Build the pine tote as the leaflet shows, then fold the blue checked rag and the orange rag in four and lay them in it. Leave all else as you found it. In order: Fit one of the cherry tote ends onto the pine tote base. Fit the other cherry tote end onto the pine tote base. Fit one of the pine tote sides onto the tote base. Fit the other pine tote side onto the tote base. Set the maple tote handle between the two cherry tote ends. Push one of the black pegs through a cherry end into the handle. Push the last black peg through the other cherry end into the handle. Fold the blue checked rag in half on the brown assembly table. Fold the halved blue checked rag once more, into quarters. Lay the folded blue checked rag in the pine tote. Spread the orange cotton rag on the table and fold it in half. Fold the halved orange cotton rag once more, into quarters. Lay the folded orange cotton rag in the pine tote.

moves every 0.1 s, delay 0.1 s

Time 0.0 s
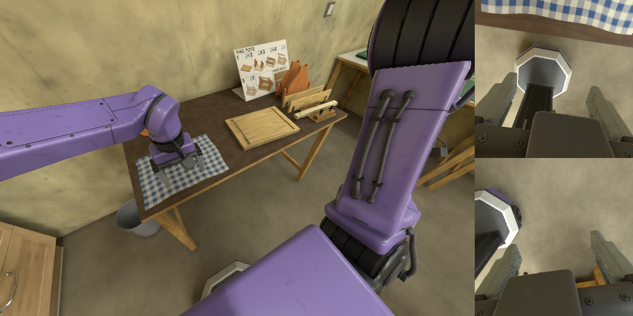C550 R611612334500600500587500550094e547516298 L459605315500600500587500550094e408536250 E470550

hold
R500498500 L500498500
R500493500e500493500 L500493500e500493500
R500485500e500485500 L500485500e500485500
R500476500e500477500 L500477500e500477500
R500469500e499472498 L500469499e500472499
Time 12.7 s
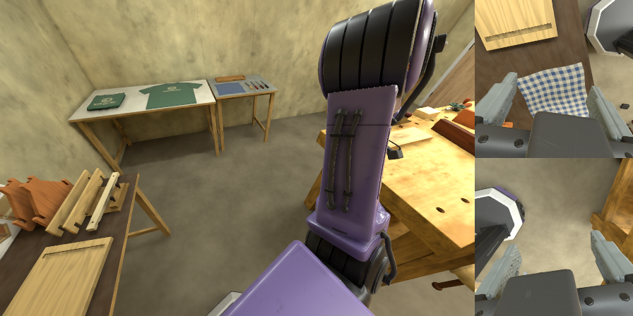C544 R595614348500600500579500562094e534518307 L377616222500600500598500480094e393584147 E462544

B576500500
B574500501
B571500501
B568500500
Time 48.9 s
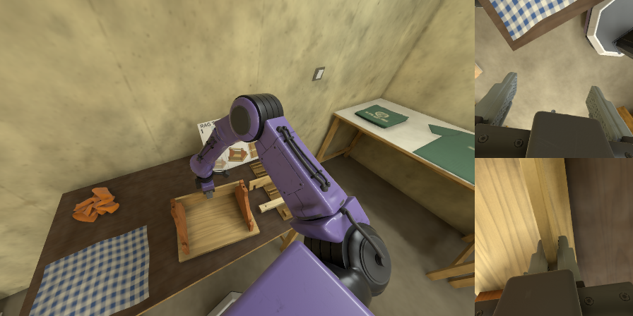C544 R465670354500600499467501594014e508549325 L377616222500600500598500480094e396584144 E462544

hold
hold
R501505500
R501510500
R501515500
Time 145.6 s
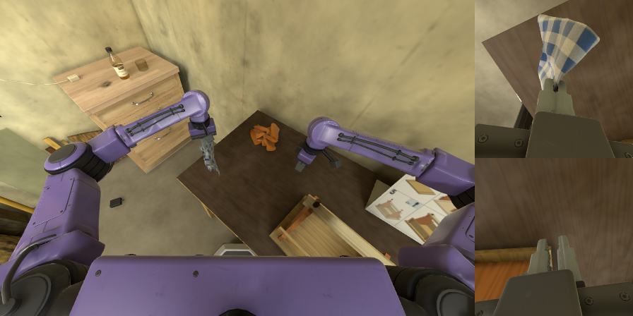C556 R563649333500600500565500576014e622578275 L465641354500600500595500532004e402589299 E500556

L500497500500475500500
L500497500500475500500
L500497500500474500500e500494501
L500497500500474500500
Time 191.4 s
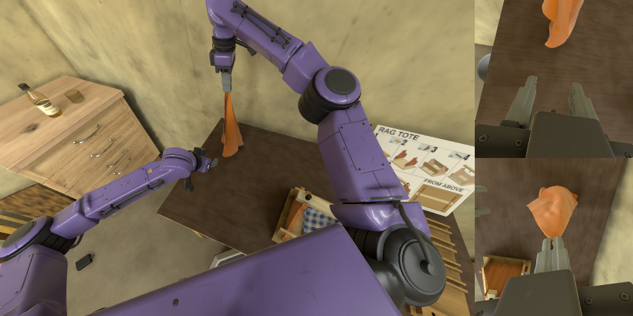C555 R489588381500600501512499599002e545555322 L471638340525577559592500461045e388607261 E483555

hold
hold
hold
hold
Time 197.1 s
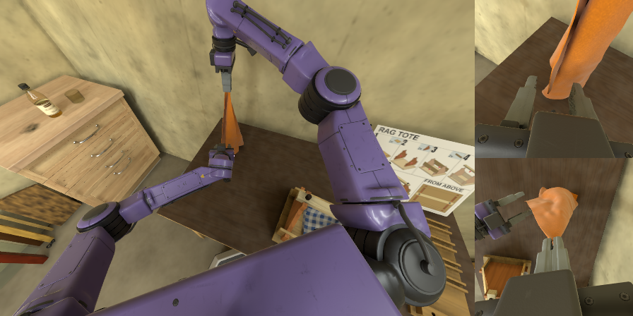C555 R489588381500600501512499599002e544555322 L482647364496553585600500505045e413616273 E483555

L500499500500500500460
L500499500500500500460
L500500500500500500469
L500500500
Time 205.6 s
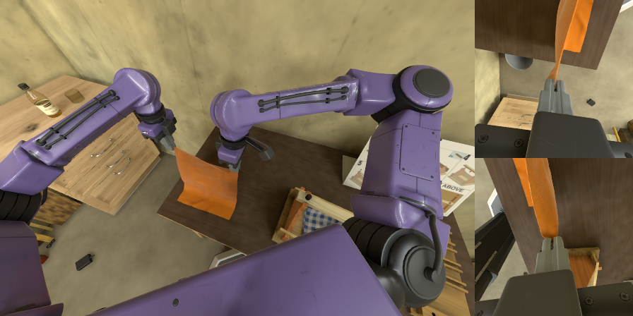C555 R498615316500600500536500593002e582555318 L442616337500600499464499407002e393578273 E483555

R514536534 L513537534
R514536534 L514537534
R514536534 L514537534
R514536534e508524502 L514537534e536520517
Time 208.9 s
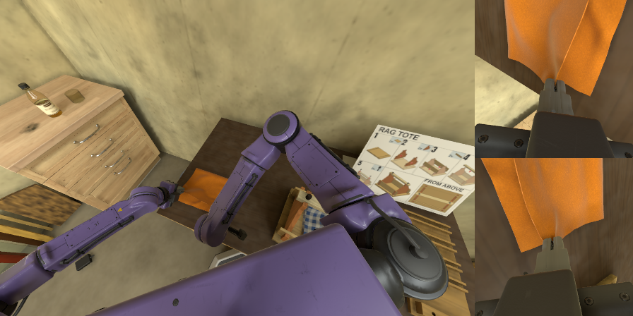C555 R490675299520582554530443576002e526583321 L434675320519582554470557424002e373608227 E483555

R493521482e481520488 L493521482
R495513489e490513493 L495514488
R497507494e495508496
hold
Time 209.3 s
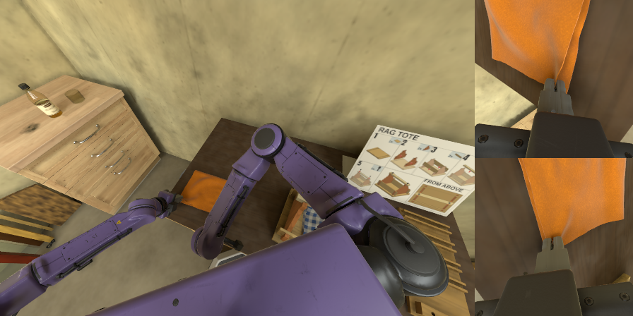C555 R488681295520582554530442576002e522588318 L433681316520582554470558424002e373609224 E483555

hold
hold
R500498500500500500512 L500498500500500500512
R500496499 L499496499
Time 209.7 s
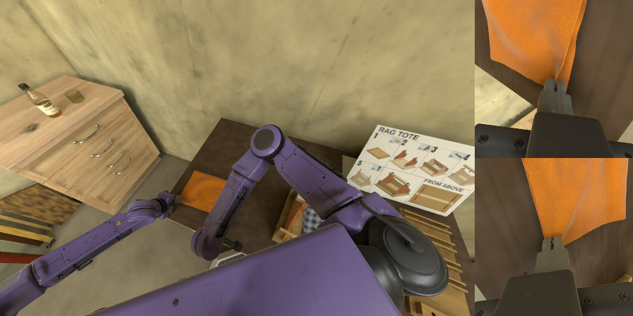C555 R488681294520582554530443576003e521588317 L432681315519582554470557424002e373608223 E483555

hold
R500497499 L499497499
R499494496 L499493496
R498489494 L498486493
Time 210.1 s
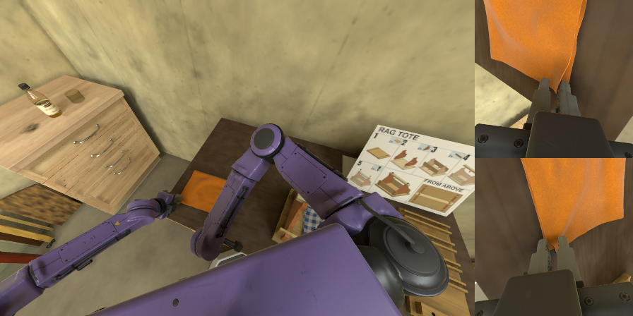C555 R487680294520582554530443576014e521587317 L432680315519582554470557424014e372608223 E483555

R496485492497500501500 L498476491
R496485492494500502500 L499468491500499500524
R496487495488500504500e525498513 L507469494498494499500e498494498
R496491498484500506500e538503517 L516474498495488498500
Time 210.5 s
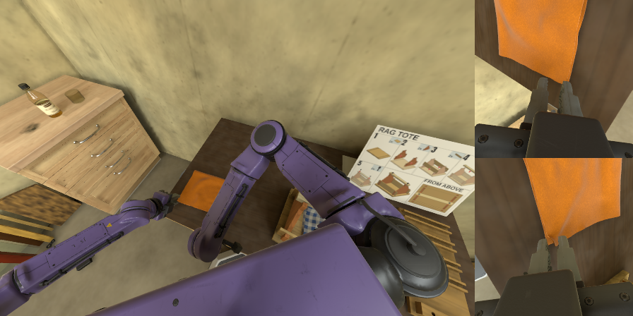C555 R486676292518585550531447579014e523585319 L432672312519582554471557423038e371603220 E483555

R496493502480500507500e549507519 L524485500493482497500
R496494503479500508500e553510517 L529493501492478496500
R497493504478500508500 L531499500492476496500
R497492503477500509500 L532501500491475496500
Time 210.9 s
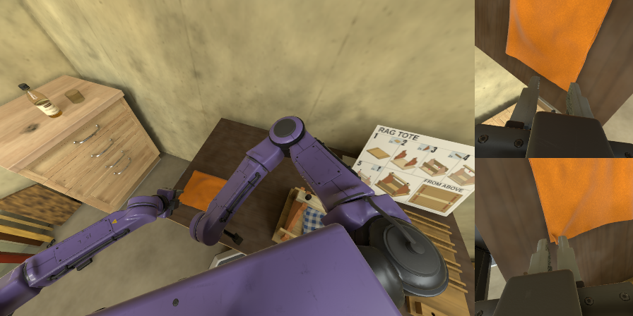C555 R485673292511595530534468588014e538587324 L439668312511586551490552415038e373609226 E483555

R498491505477500509500 L532502499491476496500
R502490509478500509500 L532502500491476496500
R513488520483500507500e560502501 L532503499491476496500e529528532
R526485532488500505500e565496498 L532503499491475496500e532527531
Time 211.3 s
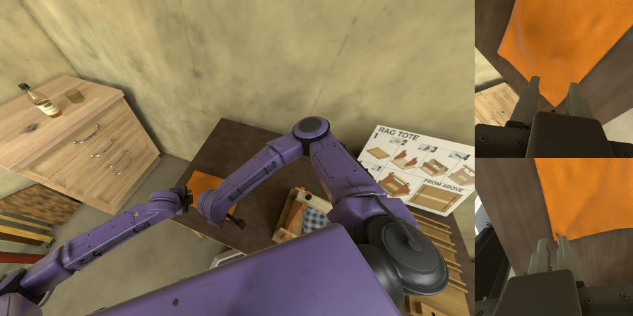C555 R485670294503600506536493593014e555589326 L449669312503590544516543411038e381618237 E483555

R537483542e567491494 L533503498491475496500e534526530
R544482546e566487489 L533502499491475496500e535522530
R547482548499500500500e563486485 L533502499491476496500e535519529
R549482548e560486481 L533502499491476495500e536517527
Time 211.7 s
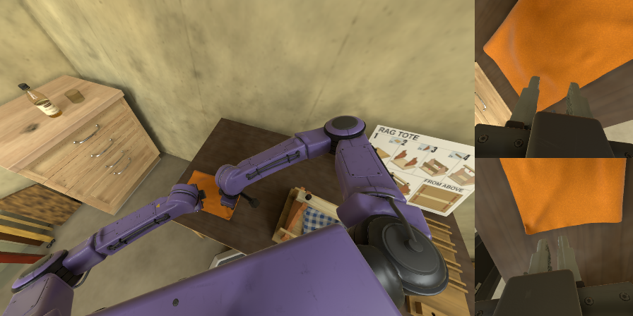C555 R496666306500600501536499593014e571587325 L458670312497593536538534414038e389624244 E483555

R550481547e557487477 L533502498492476495500e536514525
R552481544e554488474 L533502498492476496500e536512524
R554481541e552489470 L533502498491476496500e536510522
R556480539e549491467 L534502498491476496500e536508522
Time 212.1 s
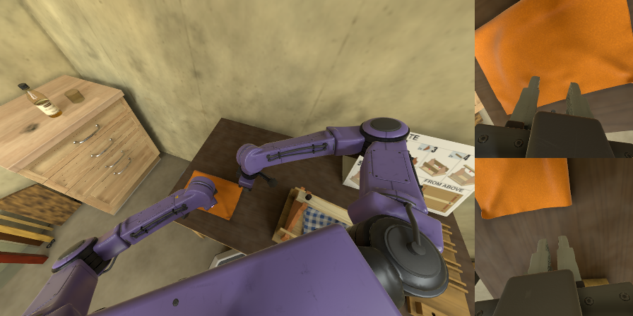C555 R513659323500600500536500593014e594582316 L470671311493597524563523426038e403629254 E483555

R558480536 L534502498491476496500e536506520
R558480534 L534502498491476496500e534504519
R554482531 L534502498491476495500e533502517
R548484527 L534502498491476495500e532501515
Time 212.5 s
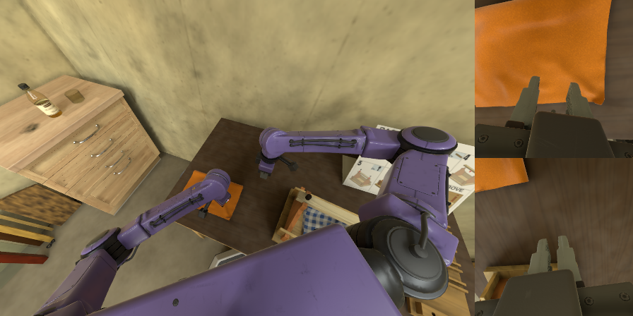C555 R531653334500600501536500593014e608579305 L480671311492599513581513444038e414631261 E483555

R538487521 L532502498492477496500e529500513
R527490515 L528503498493480496500e526500510
R516494509 L521507498495485497500e519501505
L514510499497490498500e513503501
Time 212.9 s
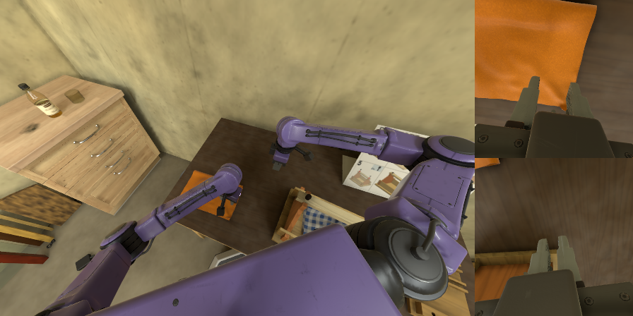C555 R541649339500600501536500593014e613579299 L490672310495600503593506463038e422631264 E483555

L507510499
L504506499499497499500
hold
hold
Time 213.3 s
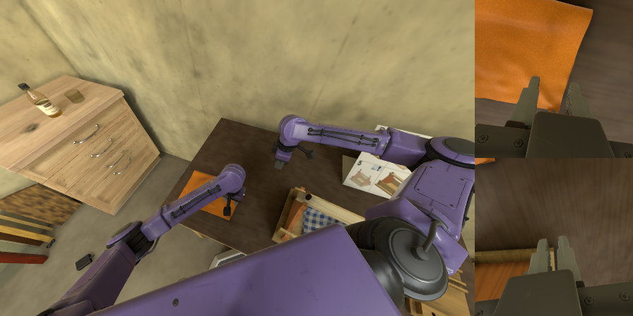C555 R542649340500600501536499593014e614579299 L492675310496600501595504468038e424632264 E483555

L500500500
hold
L500504500
L501510499
L502517498
L504522498e505507493
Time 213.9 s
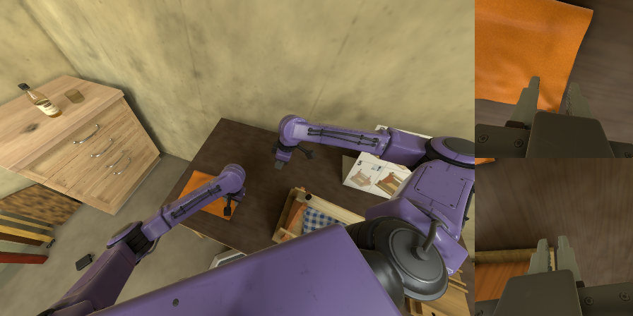C555 R542649340500600501536499593014e614579299 L492676310496600501595504468038e425632264 E483555

L503523498500501500500e505508492
L502520499
L501514499
hold
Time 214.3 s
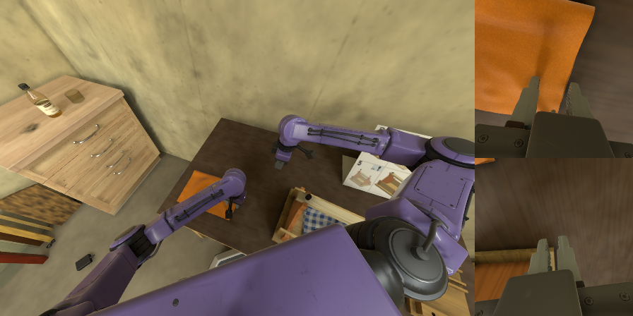C555 R542649340500600501536499593014e613579299 L493683310496600501594504467038e426634262 E483555

L500503500
hold
hold
L499504500
L498504501500500501493
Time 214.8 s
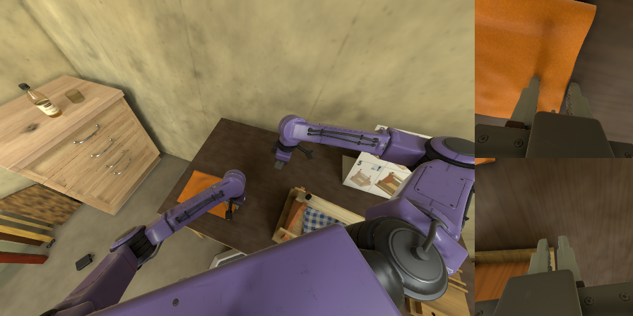C555 R542649340500600501536499593014e614579299 L493684310496600501594504467038e426634262 E483555

L496504501
L494504502500500501490
L492504502501500502490
L493504502501500502493
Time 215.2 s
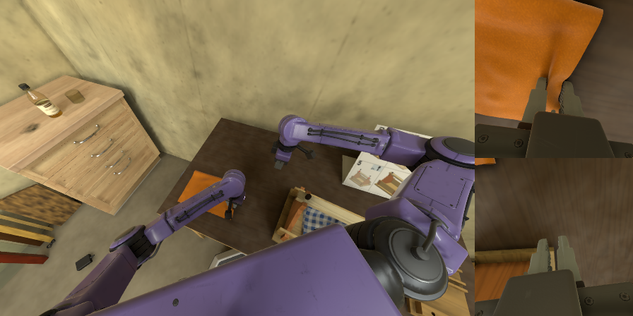C555 R542649340500600501536499593014e613579299 L492684310495600502594505467021e425634262 E483555

L492504502501499503500
L491504503501499503490
L492504503501500504494
L491504503502500506493
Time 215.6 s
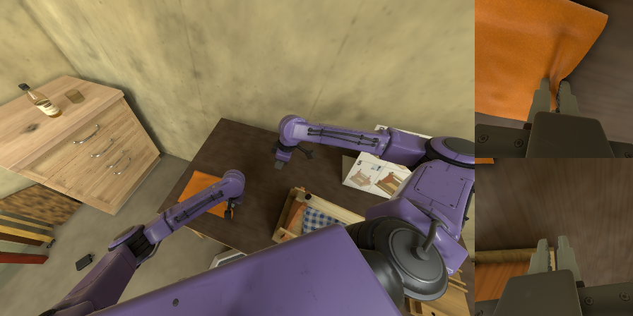C555 R542649340500600501536499593014e613579299 L490684311493600503594508468011e425633263 E483555

L492504502502500507494e504500500
L492504502502500507495e504501500
L494505501501500505495
L495505501501500503495
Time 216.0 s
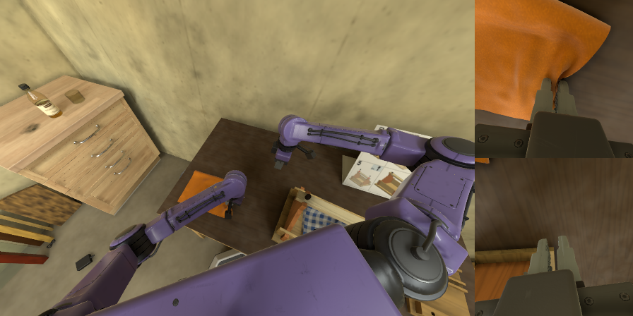C555 R542649340500600501536499593014e613579299 L489684311487599505593514467009e426633263 E483555

L496504501
hold
L497501500
L497497500
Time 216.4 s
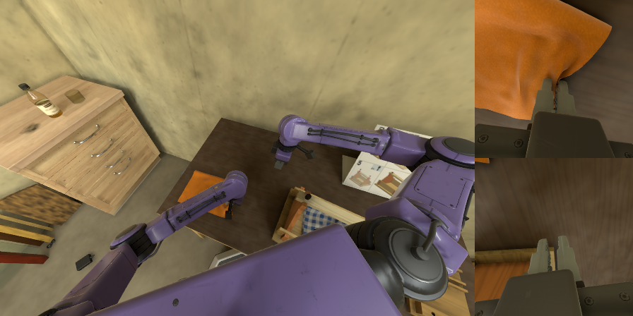C555 R542649340500600501536499593014e613579299 L489683312486599506593516467008e426633264 E483555

L496492501
L495488501
L495485502e497497502
L494486502
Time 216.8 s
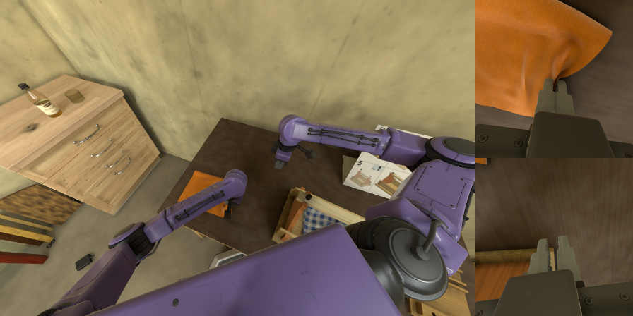C555 R542649340500600500536499593014e614579299 L488681311485599506593516468005e425632264 E483555

L496490501499500500490
hold
hold
hold
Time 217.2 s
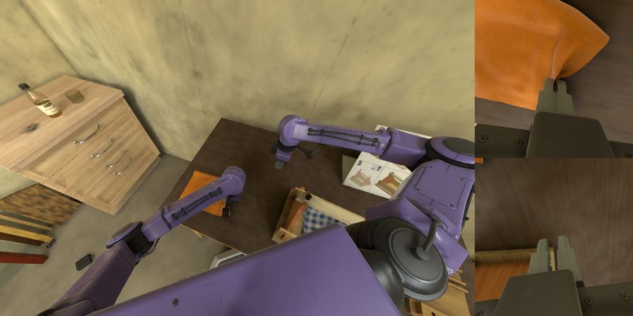C555 R542649340500600501536499593014e614579299 L487678312485599505593515467004e424632264 E483555

L500500500
hold
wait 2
L497497501500500498500
L493492502499500495500
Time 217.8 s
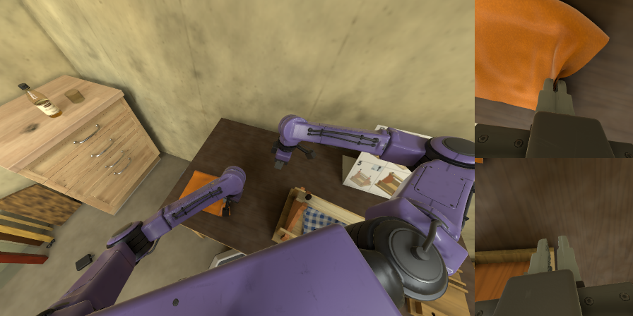C555 R542649340500600501536499593014e614579299 L486678312486599505593515467004e424632264 E483555

L487485504497500490500
L481479507494500485500e475498492
L472473510493500481500e469497489
L465469513492500478500e465496486
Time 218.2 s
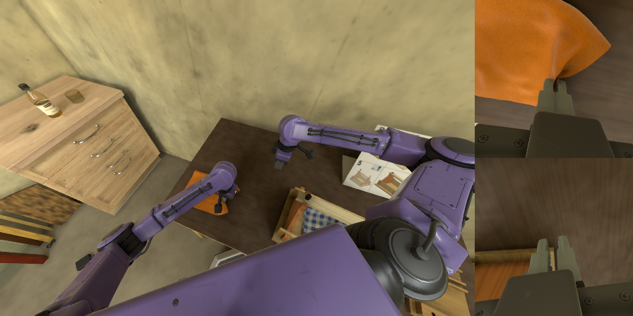C555 R542649340500600501536499593014e613579299 L482672314499600500594501467004e417631262 E483555

L457468515492500477500e463494486
L452471517492500477500e460488487
L449482518491500477500e458483488
L448496518491500477500e458478489
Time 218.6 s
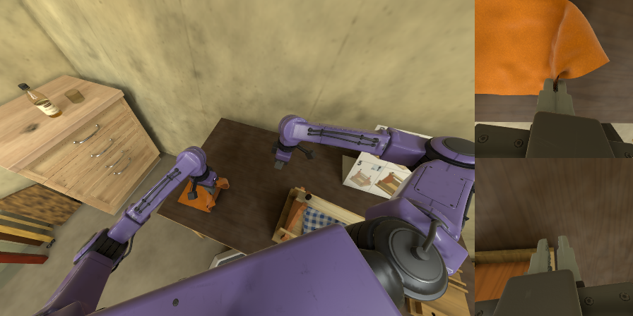C555 R542649340500600501536499593014e614579299 L468663318524597492591475468004e405628258 E483555

L450511517491500477500e463478490
L453521517493500478500e472483492
L458528516494499481500e482487495
L462531514496499485500e491493498
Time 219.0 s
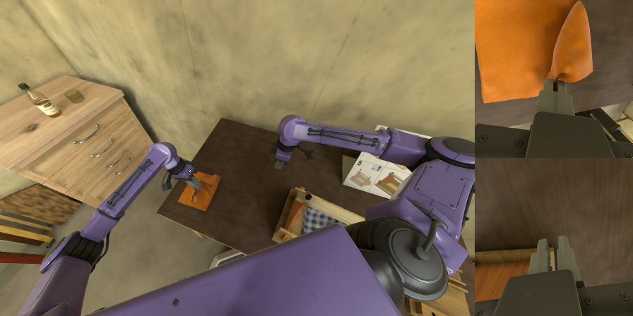C555 R542649340500600501536499593014e614579299 L453668323546587483582451471004e395622256 E483555

L467531512497499490500e499498501
L471530510e504502502
L477527508
L482522506500500499500
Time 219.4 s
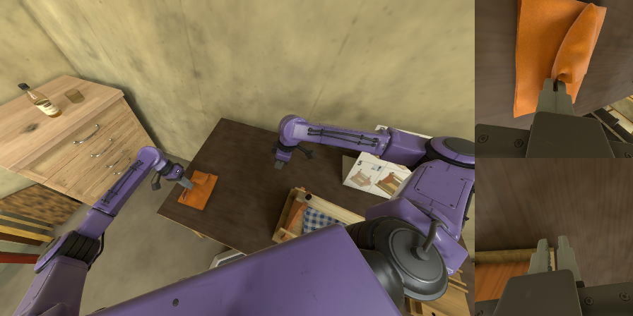C555 R542649340500600501536499593014e614579299 L443677327554582481578443473004e396622256 E483555

L489515504
hold
hold
hold
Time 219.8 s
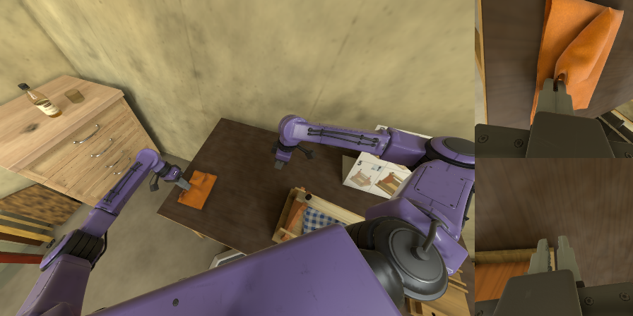C555 R542649340500600501536499593014e614579299 L440681328554582481577443473004e397622257 E483555

hold
L499498500500500500510
L499497500
L498496500
L499497500
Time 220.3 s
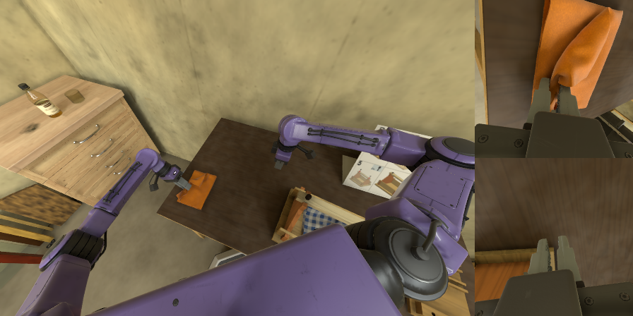C555 R542649340500600501536499593014e614579299 L440680328554582481577443473014e396622257 E483555

L496493501
L493487502
L491477503
L493469503501500501534e491490500
